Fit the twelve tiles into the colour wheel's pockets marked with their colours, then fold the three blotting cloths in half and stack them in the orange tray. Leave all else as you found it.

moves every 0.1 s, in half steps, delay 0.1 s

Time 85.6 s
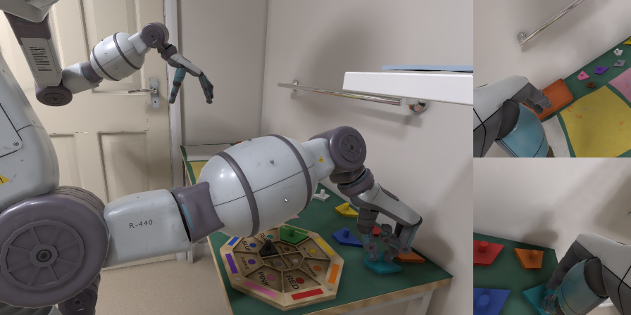C518 R577585364505600498597494476000t521542653i524570655m508555579e447548318 L457527511501600500404501472119t521514652i530370654m506370654e327519510

R490454505500492502500
R473464512502482502500
R455480517504472500500
R449490518504468500500
R449496518504468500500
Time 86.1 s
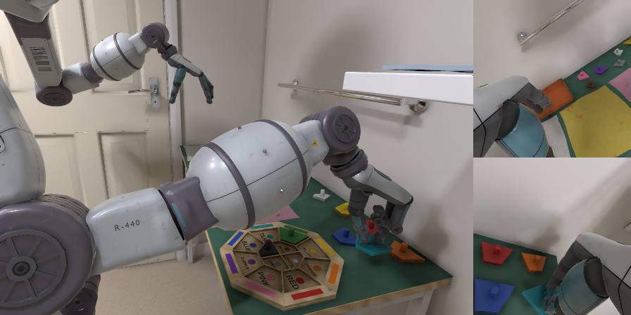C518 R571576367506600500599494491000t521542653i524570655m508555579e445547312 L457527511501600500404501472119t521514652i530370654m506370654e327519510

R449500520504468500500
R450502522504468500500
R449502520504468500500
R449500520504466500500
R449500520504466502500
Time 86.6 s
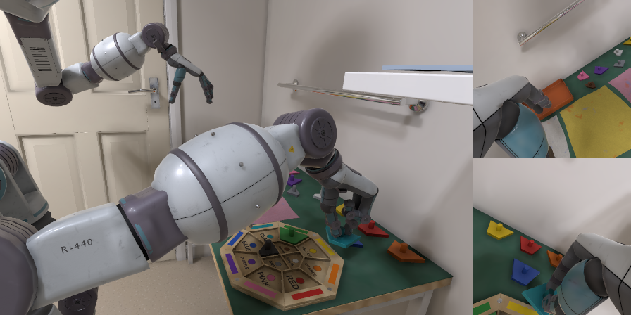C518 R558576372506600504598493520000t521542653i524570655m508555579e438548300 L457527511501600500404501472119t521514652i530370654m506370654e327519510

R449500520504468502500
R451500518504468502500
R449500520506468500500
R449500520506468500500
R449500520504466500500
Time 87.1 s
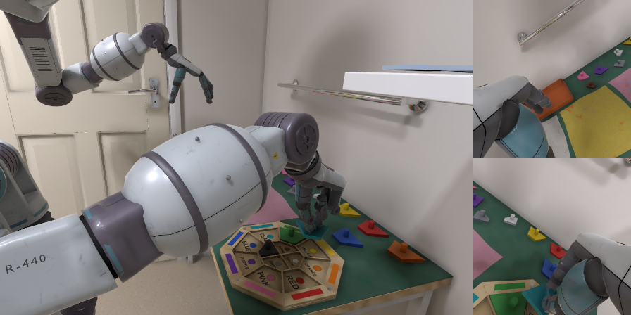C518 R544576378505600508588492548000t521542653i524570655m508555579e434545288 L457527511501600500404501472119t521514652i530370654m506370654e327519510

R451498520504466502500
R451500520504468502500
R451500520504468502500
R449500520504468500500
R451500518504468500500
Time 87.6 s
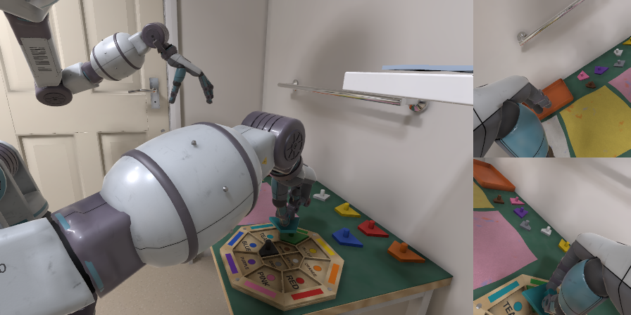C518 R531575383502599511570490571000t521542653i524570655m508555579e434540278 L457527511501600500404501472119t521514652i530370654m506370654e327519510

R455508517504470502500
R469522512504478502500
R481530507502486502500
R492526503
R500516502
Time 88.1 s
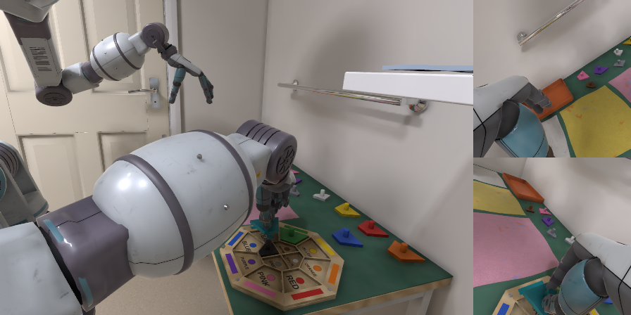C518 R522580387499599514554489584000t521542653i524570655m508555579e435537272 L457527511501600500404501472119t521514652i530370654m506370654e327519510

R500510500
R500502500
hold
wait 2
R500504500500498500500
R500506500
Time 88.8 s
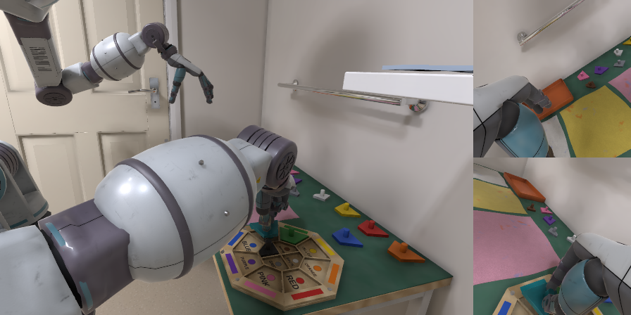C518 R522581387499599514554489584000t521542653i524570655m508555579e435537273 L457527511501600500404501472119t521514652i530370654m506370654e327519510

R502506500502498500500
R502506502502498500500
R500508500500498500500
R500508500
R500508500
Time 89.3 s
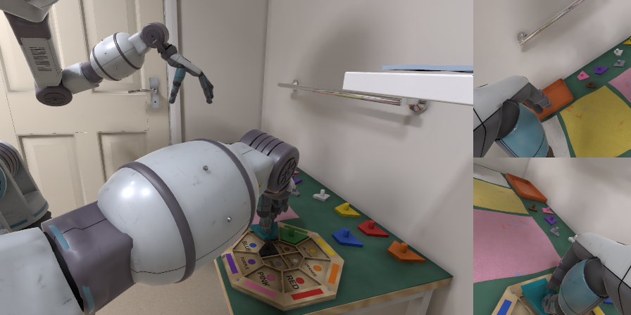C518 R522583387499599515552488585000t521542653i524570655m508555579e435537273 L457527511501600500404501472119t521514652i530370654m506370654e327519510

R500506498
R500502496
R502500494
R502500494
R502502496498500500500
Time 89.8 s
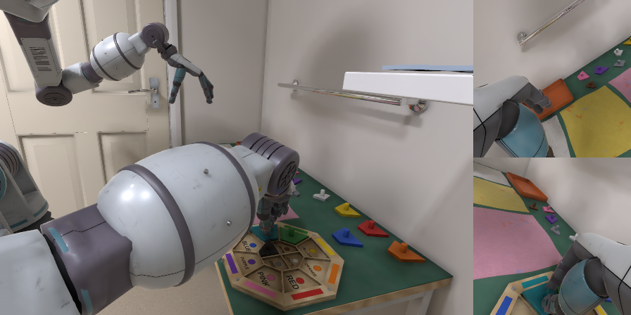C518 R522584387499599514552488585000t521542653i524570655m508555579e435536272 L457527511501600500404501472119t521514652i530370654m506370654e327519510

R500504502494500498500
R498504504490500497500
R498504504490500497500
R498504504490500497500
R498506504488500497500
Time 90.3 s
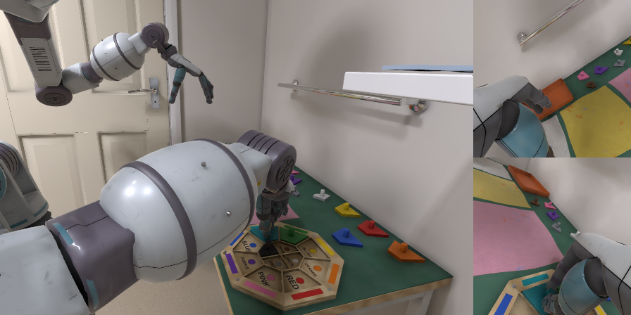C518 R522585387500600509552492585000t521543653i524570655m508555579e436537274 L457527511501600500404501472119t521514652i530370654m506370654e327519510

R500504504492500497500
R500502502496500498500
hold
hold
Rt502509498i502490497
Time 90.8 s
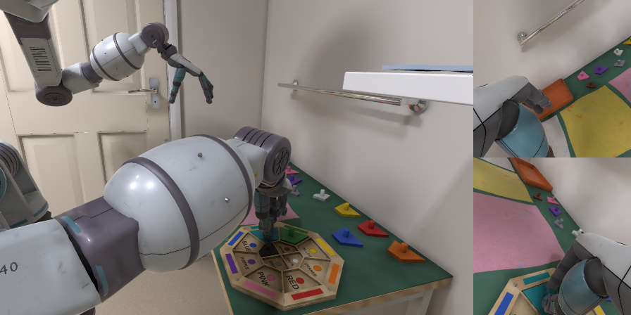C518 R522586387502600503552496585000t521543653i524570655m508555579e437538276 L457527511501600500404501472119t521514652i530370654m506370654e327519510

Rt501503499i501497499
Rt500499500i500501500
hold
Rt500499500i499501500
Rt500499500
Rt500497500i499503500
Rt500493500i499509499m500500502
Rt500488500i499511499m500500505
Rt500488500i499508500m500497507
Rt500490500m500499508
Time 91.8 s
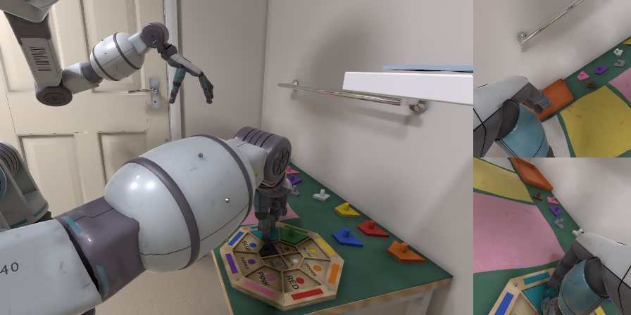C518 R522586387502600503552496585011t521536653i523579655m509555581e437538276 L457527511501600500404501472119t521514652i530370654m506370654e327519510

Rt500494500m500501505
Rt500499500i500499500m500501505
Rt500504500
Rt500506500m500500503
Rm500500502
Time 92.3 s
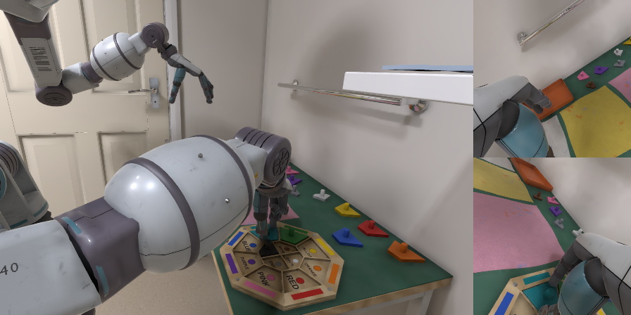C518 R522586387502600503552496585020t521528653i523583655m509554590e437538276 L457527511501600500404501472119t521514652i530370654m506370654e327519510

Rt500503500
Rt500502500m500500501
R500496500
R500488500t500502500
R500474500
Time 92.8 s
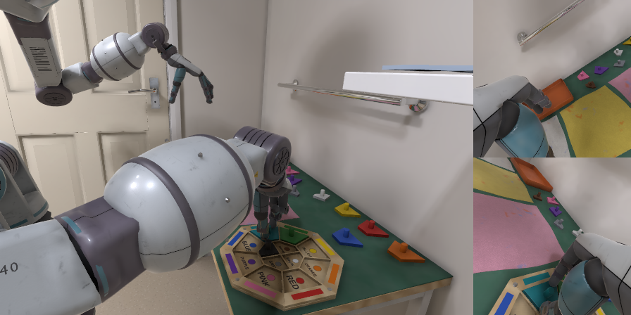C518 R522585387502600503552496585015t521533653i523583655m509554592e437538275 L457527511501600500404501472119t521514652i530370654m506370654e327519510

R502456500500502500500t500501500
R508450501500508500500
R518464501500522500500
R524484500500532500500t500498500i500502499
R526498502500534500500
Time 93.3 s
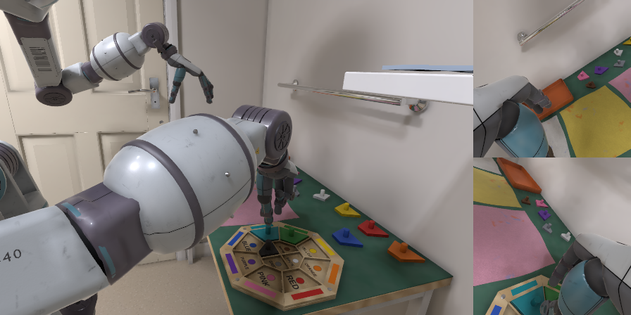C518 R525576387503600503561496579014t521534653i523583655m509554592e438538276 L457527511501600500404501472119t521514652i530370654m506370654e327519510

R528500502498534500500i500502500
R528502502498536500500
R528502500500536498500
R528504500500536498500
R528502502498536498500
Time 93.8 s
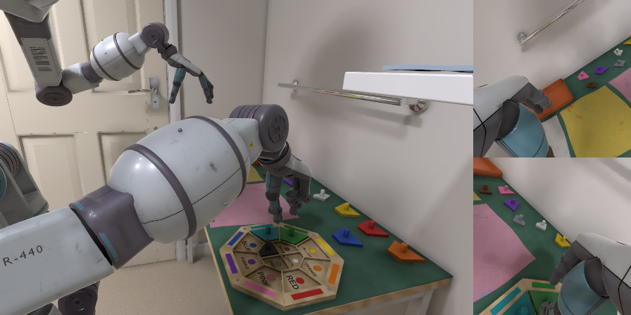C518 R532576387503600502583496556017t521532653i523585655m509554593e433544287 L457527511501600500404501472119t521514652i530370654m506370654e327519510

R528502502498536498500
R528502502498536498500
R528502502498536498500
R530502502498536498500
R530502502498536498500
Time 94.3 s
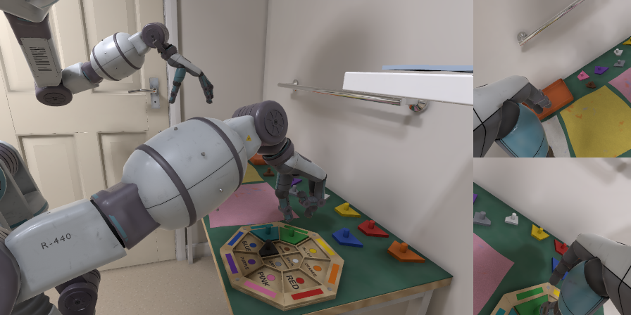C518 R539576387504600501596496526017t521532653i523585655m509554593e430550302 L457527511501600500404501472119t521514652i530370654m506370654e327519510

R528502502498534498500
R528502502498534498500e508506552
R528504500498536500500e523498534
R530502502500536498500e530496530
R528502500500536498500e529496532
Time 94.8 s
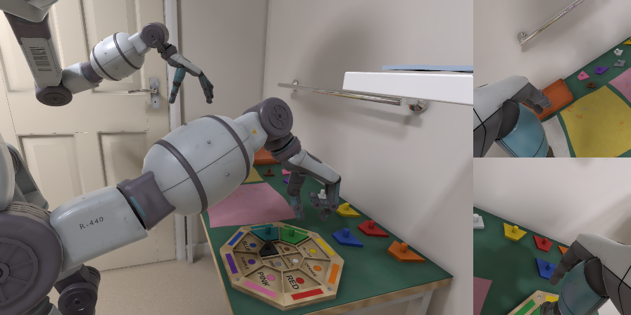C518 R547576387504600499600496494017t521532653i523585655m509554593e432552315 L457526511501600500404501472119t521514652i530370654m506370654e327519510

R528502500498536500500e534492529
R528498502498534500500e544486521
R528502502498534500500e547484516
R528506500498536500500e549484516
R530500500498536498500e552480518
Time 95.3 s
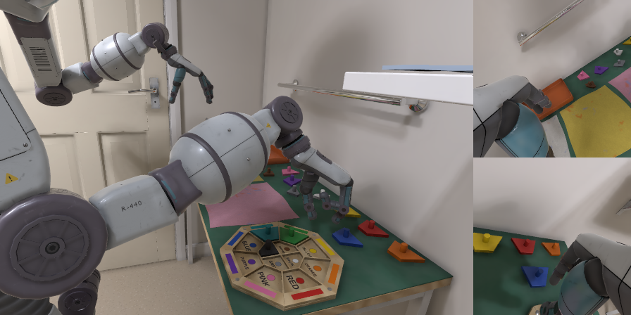C518 R554577387504600498593495462017t521532653i523585655m509554593e442550322 L457527511500600500404501472119t521514652i530370654m506370654e327519510

R530500500500534500500e546482525
R530500500500534500500e533486540
R528502500500534500500e526488552
R528500502500536498500e524488556
R528502502498534500500
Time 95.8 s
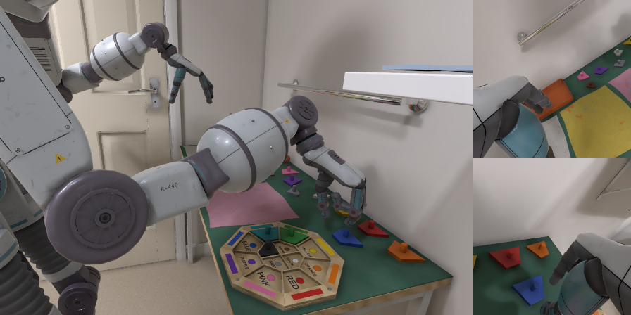C518 R562577387504600497575495435017t521532653i523585655m509554593e453546331 L457526511501600500404501472119t521514652i530370654m506370654e327519510

R526508504498528500500
R528506504498520498500
R522510502
R514508503500502500500
hold
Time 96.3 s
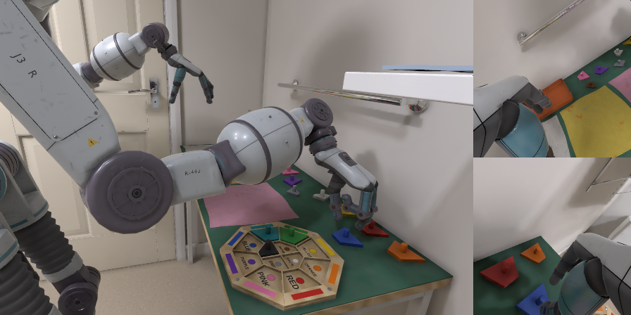C518 R569580388503600495562494422017t521532653i523585655m509554593e459542342 L457527511501600500404501472119t521514652i530370654m506370654e327519510

R502500500
hold
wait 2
R500502500
R500506500
R498510500
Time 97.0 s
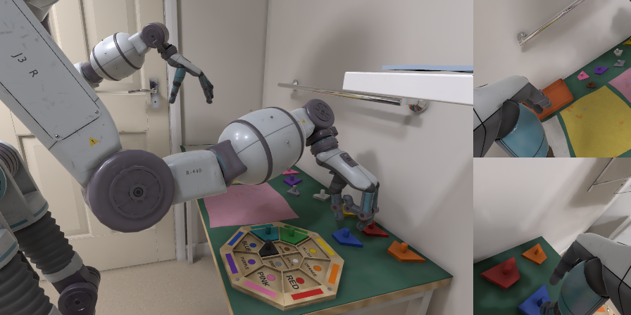C518 R569580388503600496562495422017t521532653i523585655m509554593e459542342 L457527511501600500404501472119t521514652i530370654m506370654e327519510

R498510500
R500510500
R500510500
R500510500
R498510500
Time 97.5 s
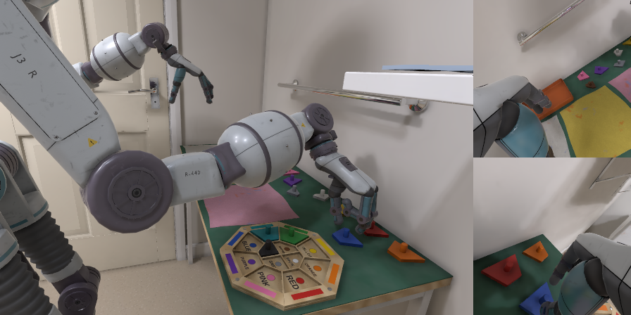C518 R569582388503600496562495422017t521532653i523585655m509554593e458542342 L457527511501600500404501472119t521514652i530370654m506370654e327519510

R498510498
R498512498
R500510498
R500510500
R500510500
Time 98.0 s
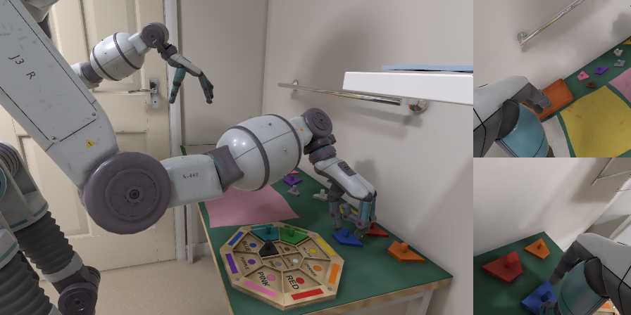C518 R569585388503600496562495422017t521532653i523585655m509554593e458542342 L457527511501600500404501472119t521514652i530370654m506370654e327519510

R498510500
R498508500
hold
R500502500
hold
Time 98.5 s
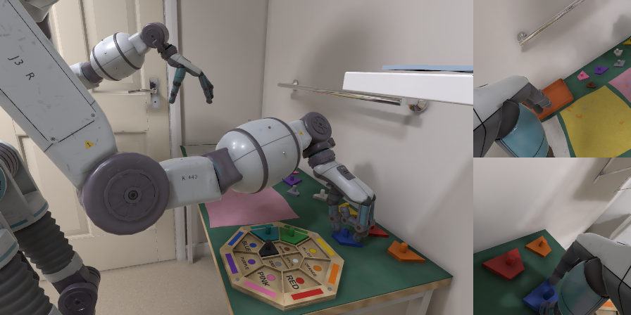C518 R569587388503600496562495422017t521532653i523585655m509554593e457543342 L457527511501600500404501472119t521514652i530370654m506370654e327519510

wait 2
Rt500503500i500496500
Rt500505500i500495500
Ri500494500
Rt500504500i501494500
Rt500504500i501494500
Rt500504500i501494500
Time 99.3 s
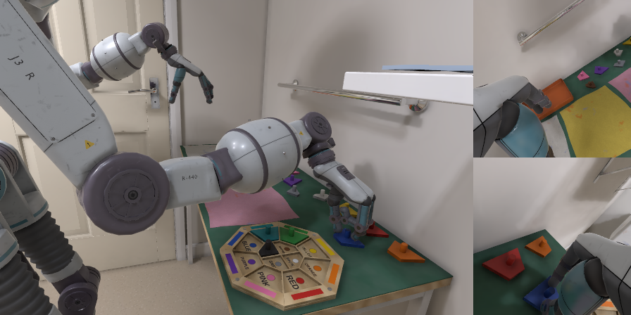C518 R569587388503600496562495422010t521536653i523578655m509554593e457543342 L457527511501600500404501472119t521514652i530370654m506370654e327519510

Rt500505500i500494500
Rt500505500i500499500
Rt500506499i500500499
Rt500505500
Rt500505500
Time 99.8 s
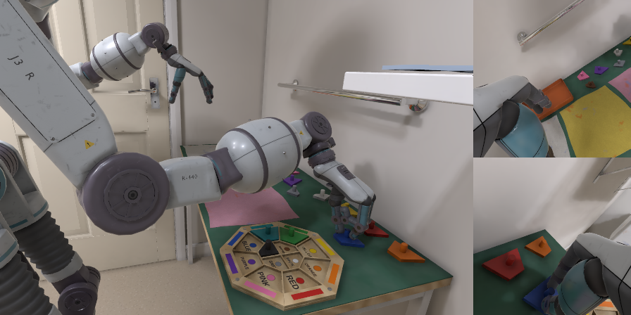C518 R569587388503600496562495422002t521542653i524574655m509554593e457543342 L457527511501600500404501472119t521514652i530370654m506370654e327519510

Rt500504500
Rt500501499i500498499
Rt501505498i501494498m500500498
Rt501509497i502489497m500499496
Rt501511497i502489497
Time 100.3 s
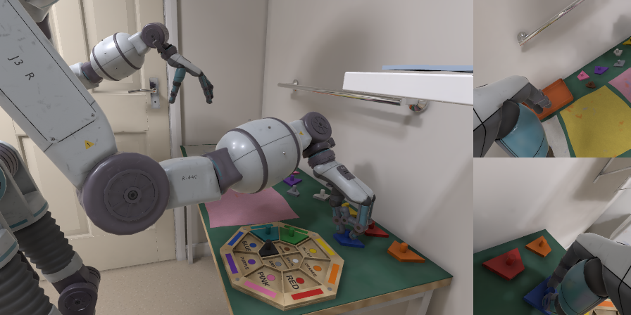C518 R569587388503600496562495422000t522545653i524574654m509554592e457543342 L457527511501600500404501472119t521514652i530370654m506370654e327519510

Rm500500496
Rm500500496
Rm500500496
Rm500500496
hold
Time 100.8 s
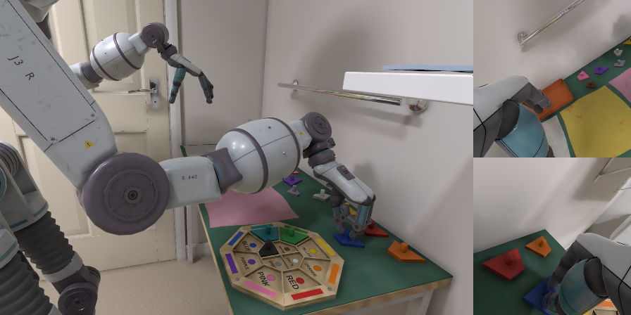C518 R569587388503600496562495422000t522546653i524573654m509554585e457543342 L457527511501600500404501472119t521514652i530370654m506370654e327519510

Rm500500496
hold
hold
R500492500m500501498
R500480500
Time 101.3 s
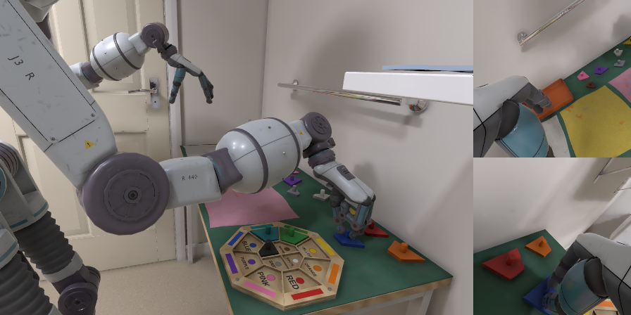C518 R569587388503600496562495422000t522546653i524573654m509554581e457543342 L457527511501600500404501472119t521514652i530370654m506370654e327519510

R500460500
R498448500500498500500m500501499e509494489
R490456497500486500500
R479472494502474500500
R469492494502466502500
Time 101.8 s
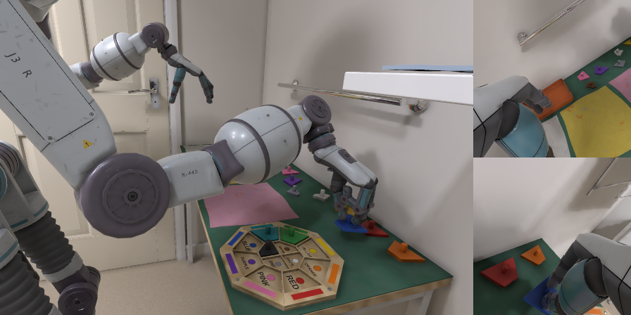C518 R567577387504600496567494426000t522546653i524573654m509556579e458542340 L457527511501600500404501472119t521514652i530370654m506370654e327519510

R469494494502464500500
R469500494502464500500e482508425
R469502494504466502500e486504421
R471502492504466502500
R471500494504464500500
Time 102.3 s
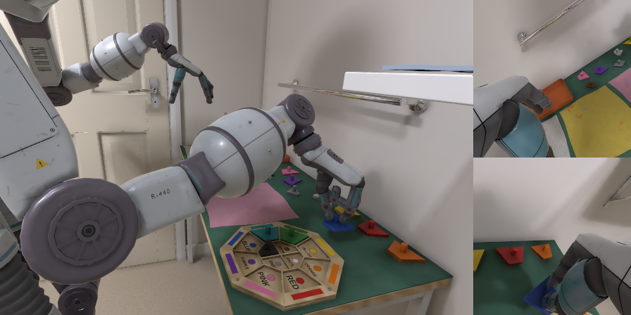C518 R559576386504600499587496451000t522546653i524573654m509556579e452546322 L457527511501600500404501472119t521514652i530370654m506370654e327519510

R469500494504464500500
R469500494504466500500
R471500494504466502500
R471500494502464502500
R471500492504464500500e491486432
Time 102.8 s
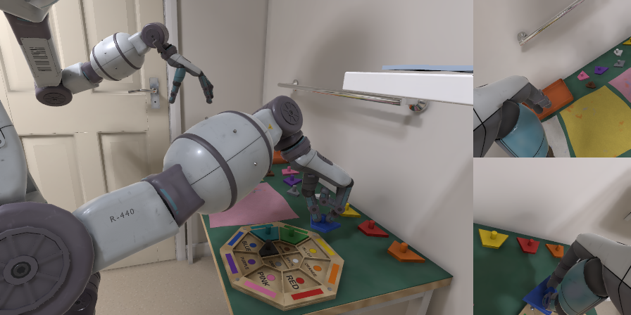C518 R551576385504600503598496482000t522546653i524573654m509556579e446546306 L457527511501600500404501472119t521514652i530370654m506370654e327519510

R471502492504466500500e491482432
R471502492504466502500
R473498494504466502500
R471502492504466502500
R471500492504464500500
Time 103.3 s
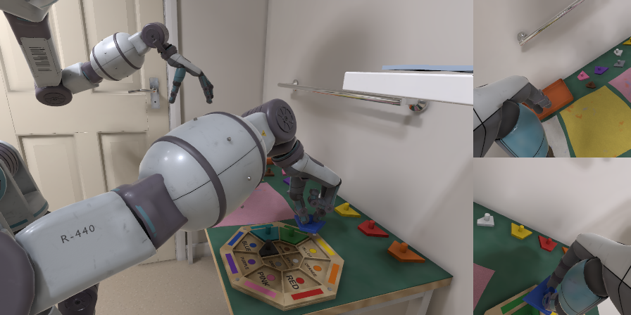C518 R544576383503600505599496514000t522546653i524573654m509556579e444541289 L457527511501600500404501472119t521514652i530370654m506370654e327519510

R473500492504464500500
R473500492504466502500
R471500492502466502500
R471500494502464502500
R473500494504464502500
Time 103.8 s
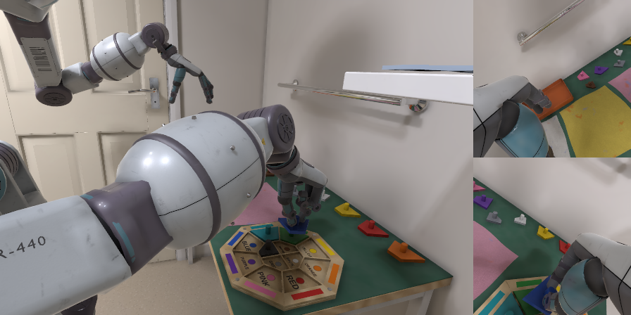C518 R536576382501600508589496545000t521546653i524573654m509556579e444534274 L457527511501600500404501472119t521514652i530370654m506370654e327519510

R473500492504466502500t502510497
R473500492504466500500
R475500492504466500500
R475500494504466502500
R475500494502464502500
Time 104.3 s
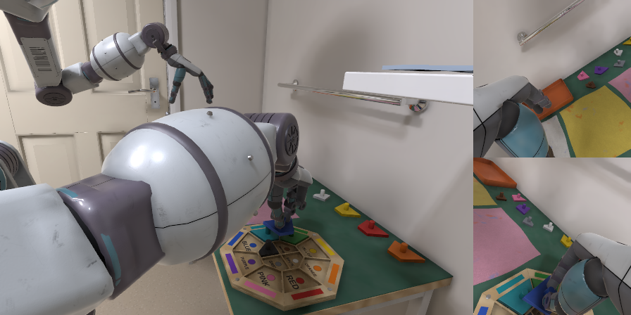C518 R528576381499600510570494571000t522546653i524573654m509556579e447524262 L457527511501600500404501472119t521514652i530370654m506370654e327519510

R473500494502464502500
R473500494504466502500
R473500492504466502500
R473500494502464502500
R475498494502464502500
